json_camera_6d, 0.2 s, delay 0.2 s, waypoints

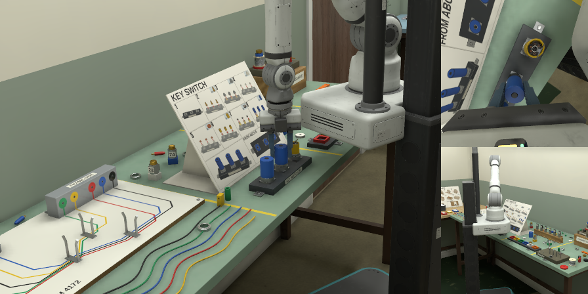R 169 17 1668, 7 93 36, 100 -5 -5, 36. Base. Camera 683, -6 -93 -35
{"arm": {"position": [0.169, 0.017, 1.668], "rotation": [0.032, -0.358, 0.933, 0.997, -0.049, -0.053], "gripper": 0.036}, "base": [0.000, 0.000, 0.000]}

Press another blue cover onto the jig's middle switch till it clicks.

{"arm": {"position": [0.170, 0.020, 1.669], "rotation": [0.042, -0.353, 0.934, 0.997, -0.046, -0.063], "gripper": 0.025}, "base": [0.001, 0.000, 0.000]}
